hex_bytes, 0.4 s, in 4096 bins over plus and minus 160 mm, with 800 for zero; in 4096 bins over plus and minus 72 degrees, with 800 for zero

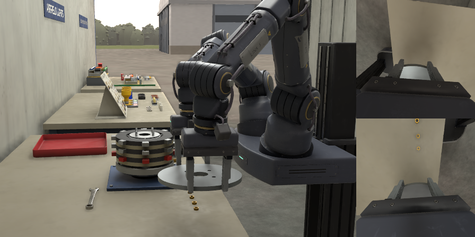R 39 305 1057, 2 100 -6, 99 -1 11, 63. L 63 298 853, -1 100 8, -99 0 -11, 62. Base. Camera 1289, 0 18 98, 100 0 0

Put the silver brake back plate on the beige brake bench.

80281CC318008008006F59007E9C12800800800710800800800
